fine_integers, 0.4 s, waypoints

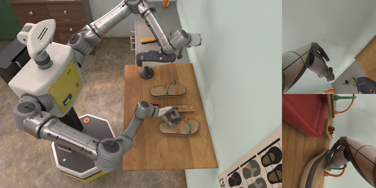R 712 97 30, 78 -30 -55, 41 91 8, 0, tips 18 40 121, 19 63 123, 7 49 68, -11 47 60. L 660 482 289, -28 64 -72, -90 -44 -4, 13, tips 16 -30 122, 18 -72 124, 7 -47 80, -11 -43 71. Base. Camera 690 -472 1063, -19 55 -81, 95 32 0
71196,9691,2953,5025,20952,-1560,0,1812,4041,12087,1928,6295,12317,712,4874,6757,-1077,4696,6012,65951,48222,28861,-21925,13444,8584,1315,1628,-2975,12194,1780,-7168,12357,712,-4653,7971,-1083,-4317,7096,0,0,0

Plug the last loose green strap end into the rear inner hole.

71112,9727,3041,4988,21002,-1607,0,2093,6469,11059,2400,3902,10781,714,4828,6734,-1076,4701,6009,66066,48259,28801,-21927,13449,8587,1298,1677,-2980,12199,1776,-7150,12357,710,-4644,7968,-1094,-4349,7026,4,8,-1
